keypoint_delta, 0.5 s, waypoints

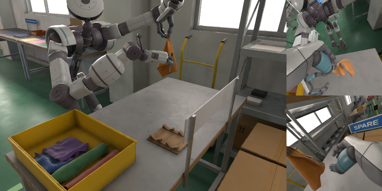R 134 339 1223, 37 50 78, 90 0 -43, 34, tips 21 31 153, 30 85 155, 6 86 154. L 157 206 1366, 24 97 -8, 92 -26 -31, 0, tips 21 -52 151, 29 -68 153, 6 -66 152. Base. Camera 1465, 0 42 91, 100 -1 0

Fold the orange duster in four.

R518517541500481511508481508t500500500i500500500m500500500 L500500500t504479491i500516493m500505497 B500500500
